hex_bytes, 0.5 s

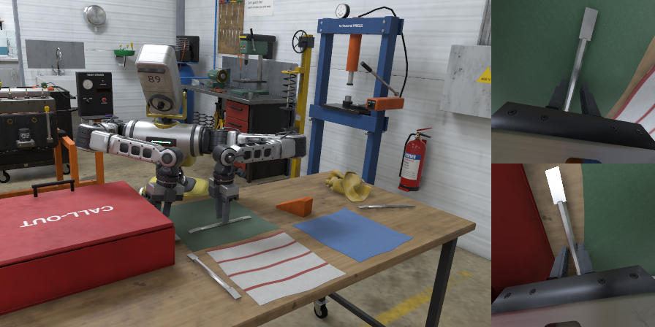R -243 546 1159, -15 98 -12, 77 19 61, 19. L -48 541 1200, 0 100 0, 58 0 -82, 27. Base. Camera 573, 1 28 96, 100 -5 0

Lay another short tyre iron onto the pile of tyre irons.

7CE8705A3800800800FFF9D08B055D7BC828577C03800800800
